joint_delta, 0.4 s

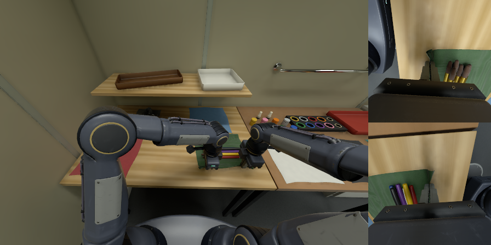R joints 3 4 -1 118 -23 59 -82, 348 -281 13, 0 0 -100, -100 0 0, 2. L joints -41 41 15 93 -23 65 -23, 342 -110 14, -1 0 -100, 100 0 -1, 2. Torso joints 309. Base. Head 0 42. Camera 55 -1 549, 74 0 -67, 0 -100 0

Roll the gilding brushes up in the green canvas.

R497498503490503513500502 L500498501488502513495502 B500500500 E500500
